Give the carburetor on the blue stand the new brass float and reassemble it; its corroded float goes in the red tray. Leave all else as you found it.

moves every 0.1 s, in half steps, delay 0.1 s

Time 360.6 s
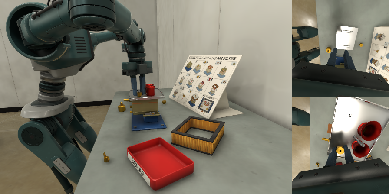C515 R493541415500600500571500570023e477475343 L483519495500600500600500497022e457465565

R500500500500376500500
R500500500503378500500
R500500500503378500500e497500497
R500500500501378502500
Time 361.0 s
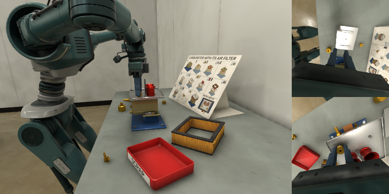C515 R493541415500600500502500600022e477476343 L483519495500600500600500497022e457465565

R501500502501378502500
R501500502503380500500e499500498
R500500503503378500500
R500500503503376500500
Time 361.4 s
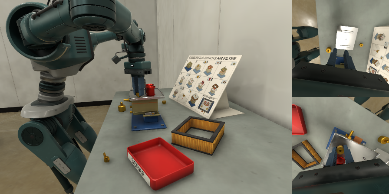C515 R493540415500600499425501566022e477476343 L483519495500600500600500497022e457465565

R500500503501376502500e500496500
R500500503501376502500
R500500503501378502500
R500500503501376502500
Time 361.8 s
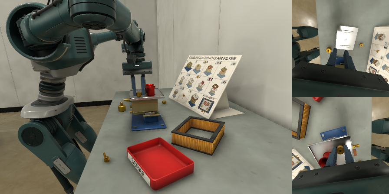C515 R493540415501600499401501484022e477475343 L483520495500600500600500497022e457465565

R497500503501378502500e500498500
R497500503501378502500
R497500503501376502500
R497500503500380503500
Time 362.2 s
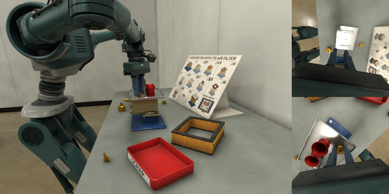C515 R494540415501600500451500413022e476475343 L483519495500600500600500497022e457465565

R497500503500378503500e501498502
R497500503500376503500
R497500500501376502500
R497500500501378502500
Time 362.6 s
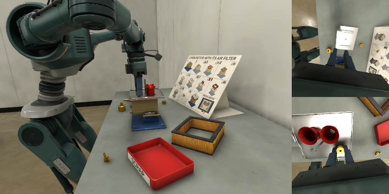C515 R494540415501600500536500407022e476475343 L483520495500600500600500497022e457465565

R497500500500386503500e501496502
R497500500500428503500
R497500500500470503500
hold
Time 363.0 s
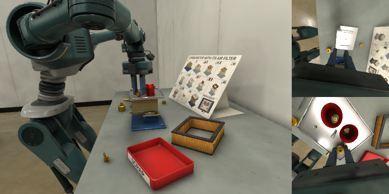C515 R493540415501600500589500455022e476475343 L483519495500600500600500497022e457465565

hold
R497500500498550501510
R497500500498598501509
R500500500500622500500e500500500
